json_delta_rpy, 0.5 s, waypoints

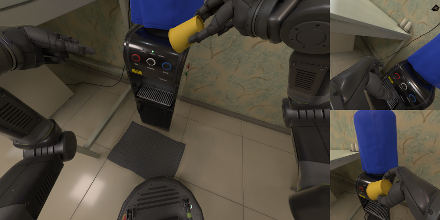R 563 -140 988, 45 58 -68, 89 -37 26, 46, tips 15 16 124, 24 77 125, 7 77 125, -10 41 62, -21 40 55. L 569 159 951, 53 -71 -47, -75 -65 13, 56, tips 15 2 124, 15 -95 126, 6 -43 75, -10 -40 66, -21 -39 59. Base. Head -8 38. Camera 250 -12 1116, 52 -11 -85, -13 -99 5

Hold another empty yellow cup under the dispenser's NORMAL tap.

{"right": {"position": {"x": 23.4, "y": 59.4, "z": -54.5}, "rotation": {"roll": 27.0, "pitch": -2.9, "yaw": -1.4}, "grip": 0.33, "thumb": {"thumb_x": 0.0, "thumb_y": 2.7, "thumb_z": -0.1}, "index": {"index_x": -0.1, "index_y": -1.4, "index_z": -0.2}, "middle": {"middle_x": 0.0, "middle_y": -0.9, "middle_z": -0.2}, "ring": {"ring_x": -0.1, "ring_y": 0.1, "ring_z": 0.4}, "little": {"little_x": 0.3, "little_y": 0.0, "little_z": -0.2}}, "left": {"position": {"x": 8.8, "y": -48.0, "z": -37.3}, "rotation": {"roll": -28.9, "pitch": 19.6, "yaw": -1.6}, "thumb": {"thumb_x": 0.1, "thumb_y": 0.4, "thumb_z": 0.0}, "index": {"index_x": -0.1, "index_y": -0.8, "index_z": -0.5}, "middle": {"middle_x": 0.0, "middle_y": 0.1, "middle_z": 0.0}, "ring": {"ring_x": -0.2, "ring_y": 0.0, "ring_z": -0.1}, "little": {"little_x": -0.5, "little_y": 0.1, "little_z": -0.1}}, "base": {"forward": 0.1, "left": 0.0, "turn_left": 0.0}, "head": {"pan": 0.1, "tilt": 0.0}}
